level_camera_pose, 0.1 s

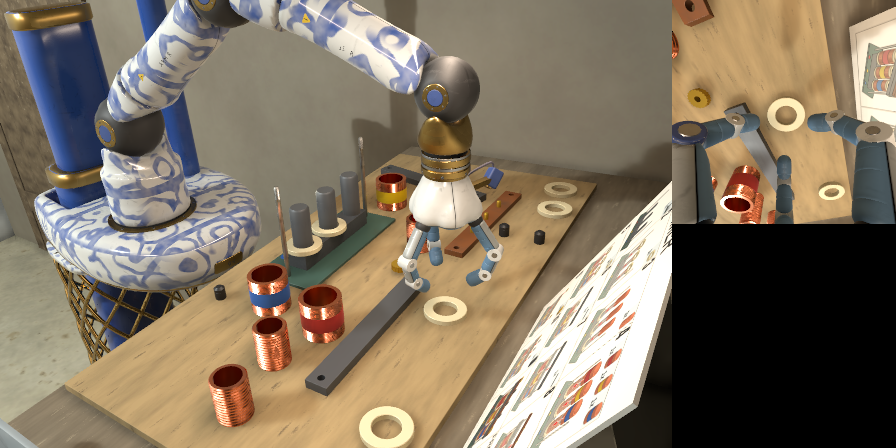R 109 426 650, -1 100 0, 11 0 -99, 59, tips 0 -38 140, 32 19 139, -32 19 139. Base. Camera 498, -4 46 89, 100 9 0
R527606412499600500511500401059t500500500i500500500m500500500 B500500500

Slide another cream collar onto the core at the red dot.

R528611412500600500510500401059t500500501
